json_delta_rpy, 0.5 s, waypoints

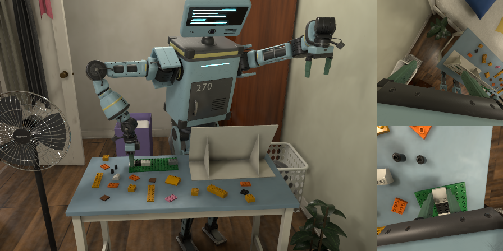R 71 -469 25, 0 0 -100, -93 37 0, 31. L 530 281 512, 0 0 -100, 0 -100 0, 110. Base. Camera 1504 -888 828, -82 43 -38, 47 88 0

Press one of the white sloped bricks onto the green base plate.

{"right": {"position": {"x": 0.0, "y": 0.2, "z": 0.0}, "rotation": {"roll": 0.1, "pitch": 0.1, "yaw": 0.0}, "grip": 0.41}, "left": {"position": {"x": 0.0, "y": 0.1, "z": 0.0}}}
